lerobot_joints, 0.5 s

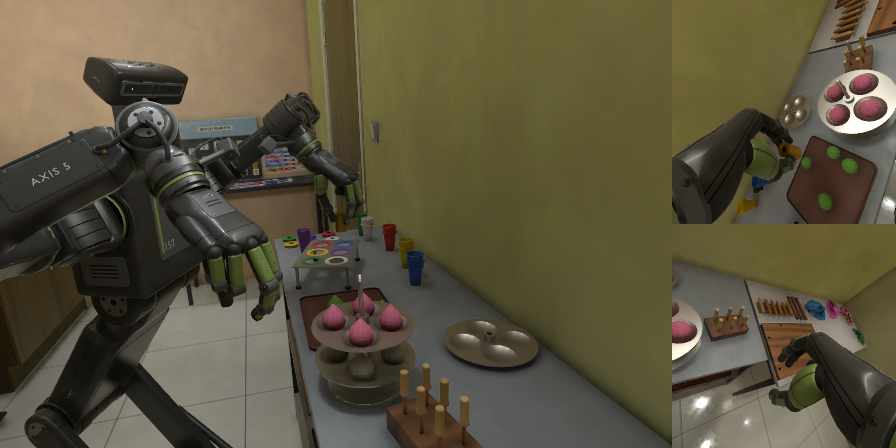R joints 113 78 -84 121 76 -94 59, 421 -364 271, 0 1 -100, 94 -34 0, 43, tips 15 17 125, 24 76 125, 6 76 125, -10 40 66, -22 39 59. L joints 125 22 -99 108 84 -82 74, 453 25 276, 2 14 -99, -98 18 0, 15, tips 16 -32 124, 24 -63 125, 7 -61 125, -10 -42 56, -22 -42 51. Torso joints 409. Base. Camera 645 -784 479, -23 94 -25, 97 22 -7
{"right_j1.pos": 113.1, "right_j2.pos": 77.9, "right_j3.pos": -83.8, "right_j4.pos": 120.8, "right_j5.pos": 76.3, "right_j6.pos": -94.2, "right_j7.pos": 59.4, "right_grip.pos": 45, "right_thumb_x.pos": 14.6, "right_thumb_y.pos": 17.3, "right_thumb_z.pos": 124.6, "right_index_x.pos": 23.8, "right_index_y.pos": 75.8, "right_index_z.pos": 125.0, "right_middle_x.pos": 6.2, "right_middle_y.pos": 75.7, "right_middle_z.pos": 125.3, "right_ring_x.pos": -9.5, "right_ring_y.pos": 40.2, "right_ring_z.pos": 65.9, "right_little_x.pos": -21.5, "right_little_y.pos": 39.1, "right_little_z.pos": 59.5, "left_j1.pos": 124.8, "left_j2.pos": 22.2, "left_j3.pos": -98.9, "left_j4.pos": 108.3, "left_j5.pos": 84.1, "left_j6.pos": -81.5, "left_j7.pos": 73.5, "left_grip.pos": 16, "left_thumb_x.pos": 15.6, "left_thumb_y.pos": -31.7, "left_thumb_z.pos": 123.9, "left_index_x.pos": 24.0, "left_index_y.pos": -62.9, "left_index_z.pos": 125.4, "left_middle_x.pos": 6.6, "left_middle_y.pos": -60.6, "left_middle_z.pos": 125.1, "left_ring_x.pos": -10.4, "left_ring_y.pos": -42.0, "left_ring_z.pos": 55.9, "left_little_x.pos": -22.0, "left_little_y.pos": -41.9, "left_little_z.pos": 51.1, "t1.pos": 408.8, "forward.pos": 0.0, "left.pos": 0.0, "turn_left.pos": 0.0}

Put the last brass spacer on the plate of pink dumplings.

{"right_j1.pos": 113.1, "right_j2.pos": 77.9, "right_j3.pos": -83.8, "right_j4.pos": 120.8, "right_j5.pos": 76.4, "right_j6.pos": -94.3, "right_j7.pos": 59.4, "right_grip.pos": 45, "right_thumb_x.pos": 14.7, "right_thumb_y.pos": 18.0, "right_thumb_z.pos": 124.7, "right_index_x.pos": 23.8, "right_index_y.pos": 75.9, "right_index_z.pos": 125.0, "right_middle_x.pos": 6.1, "right_middle_y.pos": 75.2, "right_middle_z.pos": 125.2, "right_ring_x.pos": -9.5, "right_ring_y.pos": 40.2, "right_ring_z.pos": 65.9, "right_little_x.pos": -21.2, "right_little_y.pos": 39.2, "right_little_z.pos": 58.9, "left_j1.pos": 124.7, "left_j2.pos": 18.3, "left_j3.pos": -97.8, "left_j4.pos": 105.0, "left_j5.pos": 84.7, "left_j6.pos": -82.3, "left_j7.pos": 74.3, "left_grip.pos": 0, "left_thumb_x.pos": 16.2, "left_thumb_y.pos": -42.4, "left_thumb_z.pos": 120.7, "left_index_x.pos": 22.9, "left_index_y.pos": -57.2, "left_index_z.pos": 123.2, "left_middle_x.pos": 6.4, "left_middle_y.pos": -55.3, "left_middle_z.pos": 122.7, "left_ring_x.pos": -10.6, "left_ring_y.pos": -42.2, "left_ring_z.pos": 55.7, "left_little_x.pos": -21.6, "left_little_y.pos": -41.9, "left_little_z.pos": 50.9, "t1.pos": 408.7, "forward.pos": 0.0, "left.pos": -0.1, "turn_left.pos": 0.0}
